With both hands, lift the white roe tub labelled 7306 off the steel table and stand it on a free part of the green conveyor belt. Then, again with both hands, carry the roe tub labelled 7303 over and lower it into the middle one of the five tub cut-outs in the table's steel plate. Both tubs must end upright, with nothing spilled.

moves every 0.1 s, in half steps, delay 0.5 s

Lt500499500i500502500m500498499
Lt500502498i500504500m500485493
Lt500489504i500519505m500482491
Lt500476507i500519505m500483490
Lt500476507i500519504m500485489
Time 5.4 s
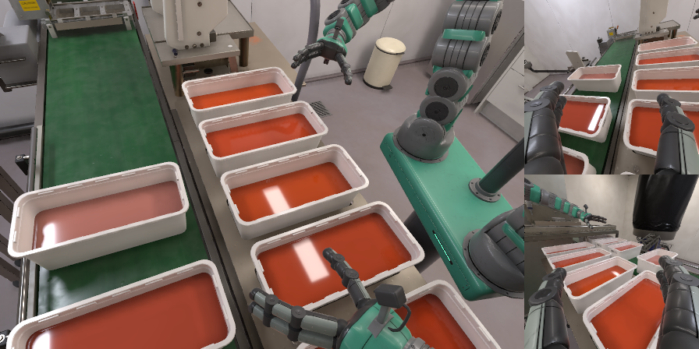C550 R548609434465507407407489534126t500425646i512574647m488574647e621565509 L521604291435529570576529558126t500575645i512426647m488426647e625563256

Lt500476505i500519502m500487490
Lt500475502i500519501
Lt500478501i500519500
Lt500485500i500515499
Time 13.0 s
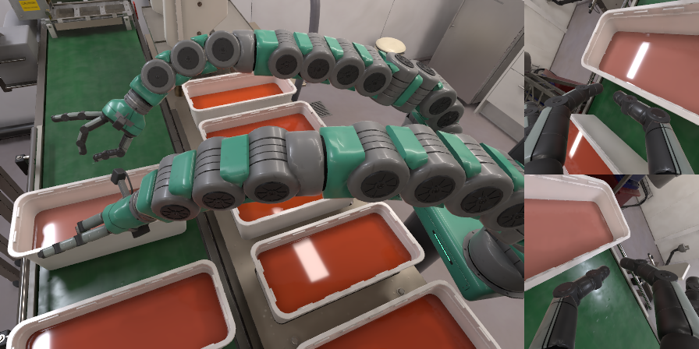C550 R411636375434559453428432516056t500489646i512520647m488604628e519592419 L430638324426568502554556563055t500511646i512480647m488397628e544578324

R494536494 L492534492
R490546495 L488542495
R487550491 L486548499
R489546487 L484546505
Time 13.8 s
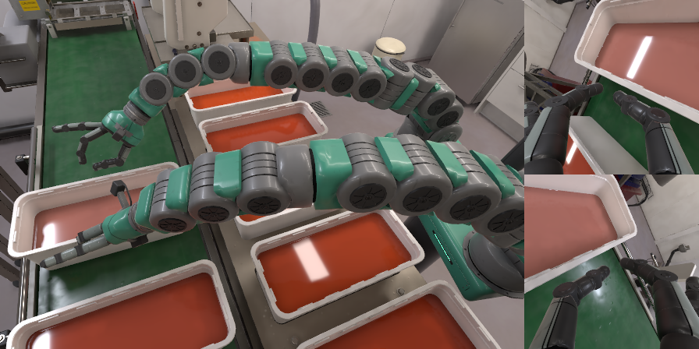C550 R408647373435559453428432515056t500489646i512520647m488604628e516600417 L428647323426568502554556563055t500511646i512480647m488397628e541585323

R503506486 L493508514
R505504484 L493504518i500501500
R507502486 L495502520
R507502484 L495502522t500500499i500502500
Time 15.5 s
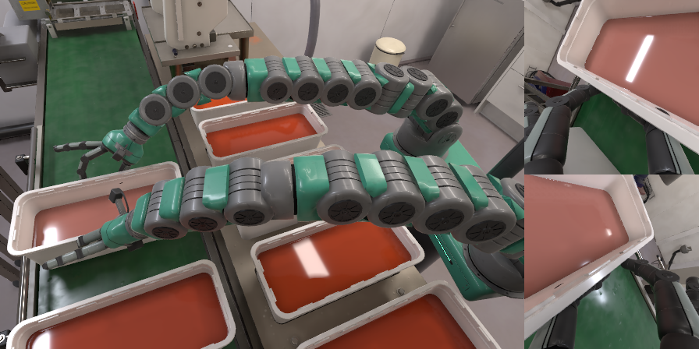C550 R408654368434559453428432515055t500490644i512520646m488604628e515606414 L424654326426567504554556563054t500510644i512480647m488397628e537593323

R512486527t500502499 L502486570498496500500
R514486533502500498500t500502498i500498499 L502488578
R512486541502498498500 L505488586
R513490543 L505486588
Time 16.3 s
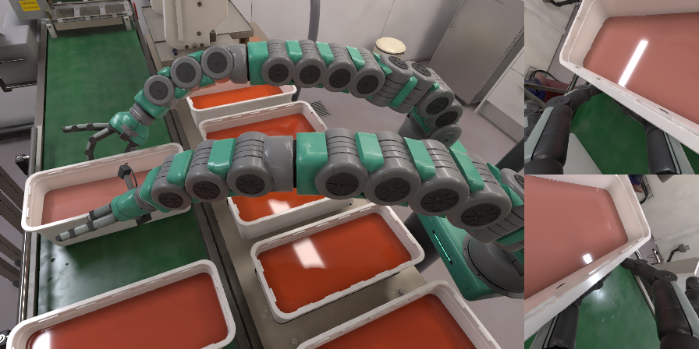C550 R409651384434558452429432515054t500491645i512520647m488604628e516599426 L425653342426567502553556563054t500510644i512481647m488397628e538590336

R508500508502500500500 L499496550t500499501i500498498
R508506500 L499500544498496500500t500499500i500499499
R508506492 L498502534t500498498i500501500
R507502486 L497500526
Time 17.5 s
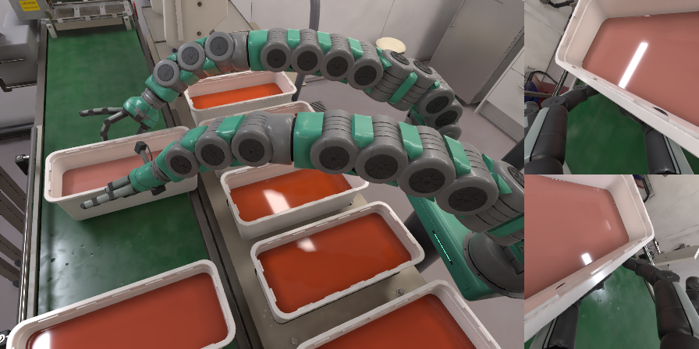C550 R410654401435559451428432513054t500492645i512523647m488604628e517599437 L427655359426567502552556564053t500507644i512478646m488397628e539592348

R496502508t500495502i500495499 L504498496t500507503i500506502
R496500508t500496501 Lt500507502i500507501
Rt500499500i500499500 L502498498i500504501
Rt500501499i500502500 Lt500500499i500499499
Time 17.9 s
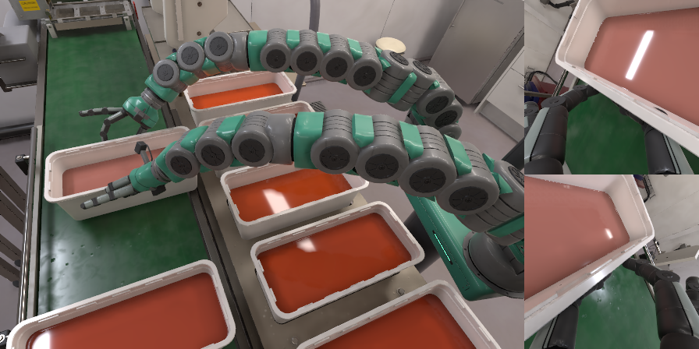C550 R410654401436559451428432513054t500491645i512521647m488604628e517600437 L427655359426567502552556564053t500508644i512478646m488397628e539592348

Lt500495498i500497499
Rt500501500 L500500500i500497499
R500498502t500501500 L500498498t500497500
R496490508 L504490492
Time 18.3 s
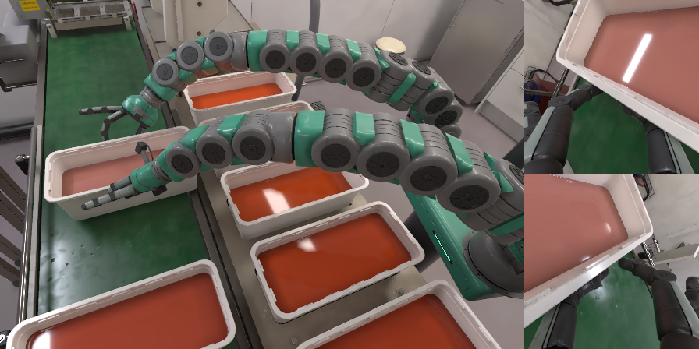C550 R409654402435559452428432513056t500487646i512517646m488604628e516600438 L428655359426567500552557564058t500515647i512484648m488397628e540591348

R495478514 L505476486i500499500
R495460512 L505460486
R496446508 L505448490
R498440506 L506442496
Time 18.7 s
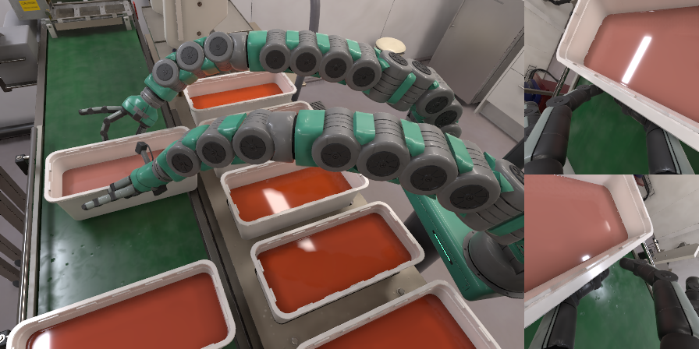C550 R409654402435559452428432513056t500488645i512519646m488604628e516600437 L428655358426567500552557564055t500511645i512481647m488397628e540591348

R508444502 L510446499
R526462497 L524460497
R542476496500498498500 L544476495502502498500
R562484494 L564490494502502496500
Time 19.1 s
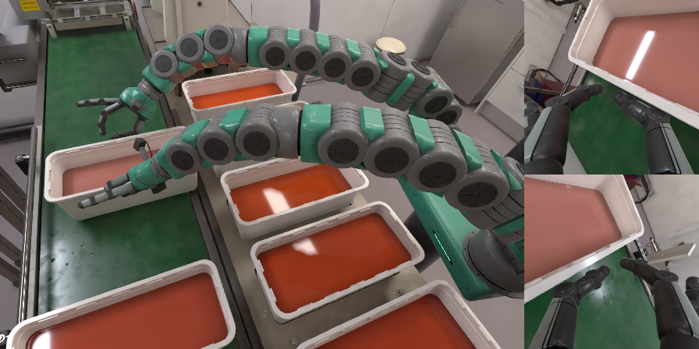C550 R408646405435559452428432513055t500489645i512519646m488604628e516597439 L429647355426567500551557564055t500510646i512480647m488397628e542585347

R578498494500500496500 L580498493502502494500
R592500489500498494500 L592498491502502494500
R598498490 L598500490502502492500
R604498490502498494500 L604502492502502492500
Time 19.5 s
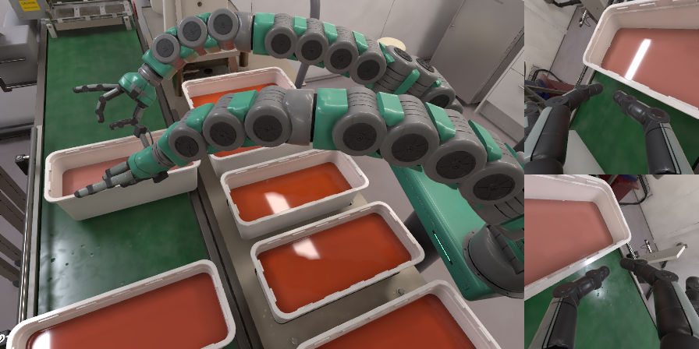C550 R413637405435559451428432513055t500489645i512519646m488604628e521587440 L435638355426567501552557564055t500510646i512480647m488397628e547576347

R607502488e571450524 L608502490504502492500
R608500490502496494500e572456528 L610502490504502492500
R607498488502496494500e570458526 L610504492501504490500
R608500494502498494500 L610502490501504490500
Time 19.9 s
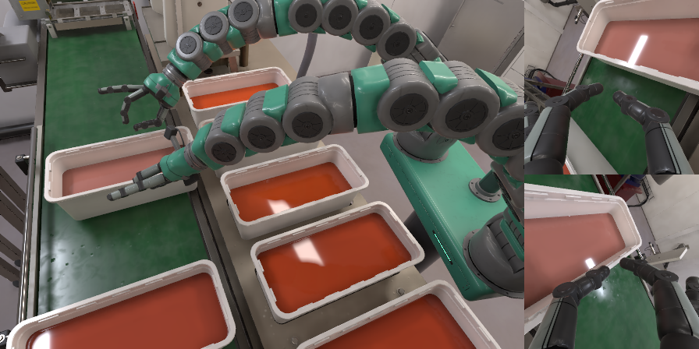C550 R432637403436559451427433514055t500489645i512519646m488604628e535572442 L454638353428569503555554564055t500510646i512480647m488397628e561562347

R608502492502498492500 L610502490501502490500
R606500492502498492500 L610500490502502492500
R608502492 L612502490504504492500
R608502494502496494500 L610504490503504490500
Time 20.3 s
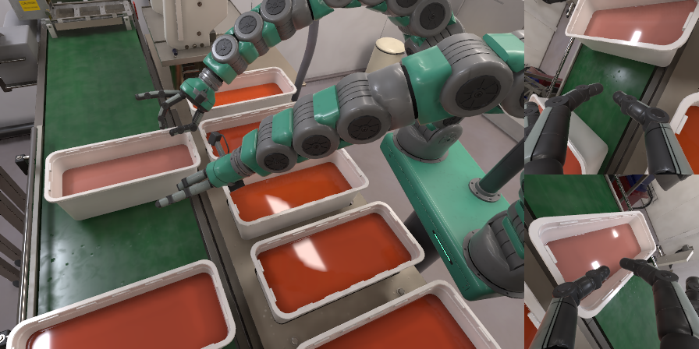C550 R456637400438560450426434513055t500489645i512519646m488604628e552562449 L478638351430572506558551564055t500510646i512480647m488397628e578552343

R606500494502496494500 L608500490502502492500
R604502494500498492500 L607502488502502492500
R602502492500498492500 L606502490501504490500
R586502495 L590502491502504492500
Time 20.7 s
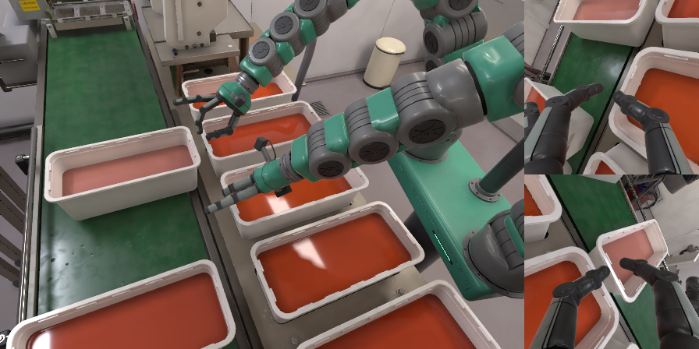C550 R481638397440562450424437512055t500489645i512519646m488604628e568557455 L502638349434574509561547564055t500510646i512480647m488397628e595544337

R568500498502498496500 L572502492502502492500
R548502497 L548500495
R524502501 L530500498502502496500
R510500501 L516504497
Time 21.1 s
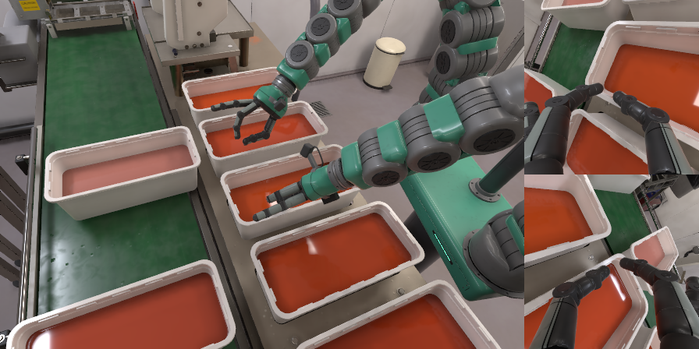C550 R504638395443564449421439511055t500489645i512519646m488604628e583553460 L526638347437577512564543563055t500510646i512480647m488397628e613539331

hold
R500500502500500498500
L500500500
hold
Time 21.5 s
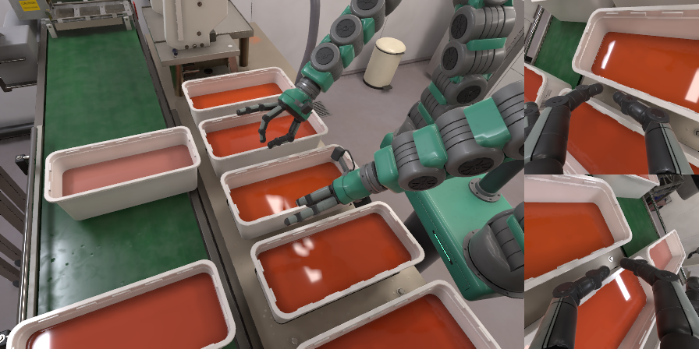C550 R515638394444565449421440510055t500489645i512519646m488604628e591552461 L537638346439578514566541563055t500510646i512480647m488397628e622538328

R500508498 L500508498
R502518496 L502520496
R502532496 L502534496
R500544498 L500544498
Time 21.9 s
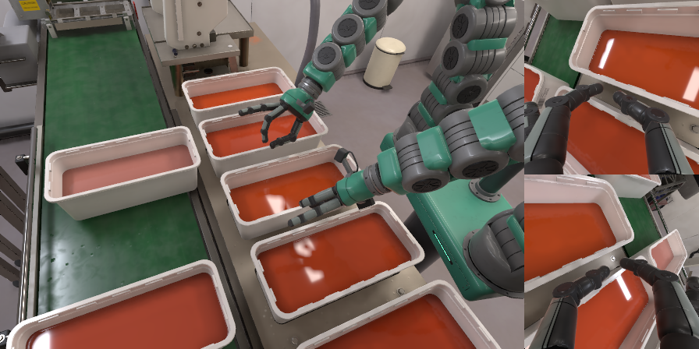C550 R516638394445566449420441510055t500489645i512519646m488604628e591551461 L538639345440578514567540563055t500510646i512480647m488397628e622538327

R504550496 L496546504
R504548492 L496544508
R503538490 L497536510
R505530488 L495530512
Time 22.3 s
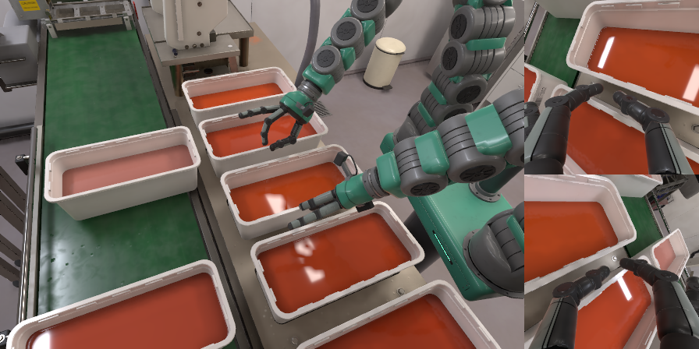C550 R516642394445565449420441511055t500489645i512519646m488604628e589555462 L538643345440579514567540563055t500510646i512480647m488397628e620540326

R505522488 L497524514
R505516488 L497518514
R507508488 L495508512
R507504488 L495502512
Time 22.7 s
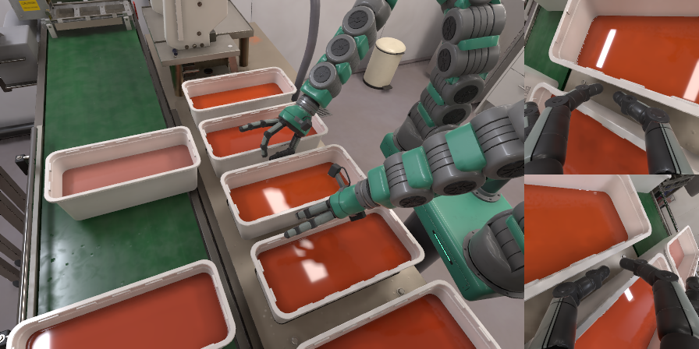C550 R517652392445565448420441511055t500489645i512519646m488604628e584565466 L537652346440578514567540563055t500510646i512480647m488397628e613545327

R505502490 L495498510t500501500
R505500490 L495498510t500502499i500501500
Ri500500501 Li500503500
R505500488i500499501 Lt500503500i500504500
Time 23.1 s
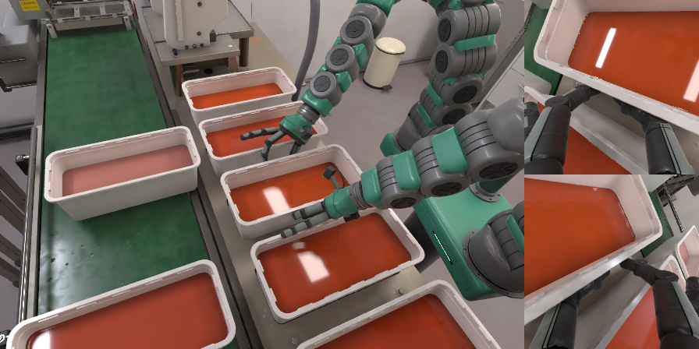C550 R518655389445566449420441510055t500489645i512519646m488604628e582569466 L537656349440579514567540562055t500510646i512480647m488397628e610547330

Lt500504501i500506500
Ri500498500 Lt500505502i500506500
Rt500501500
R505496490 L496494508
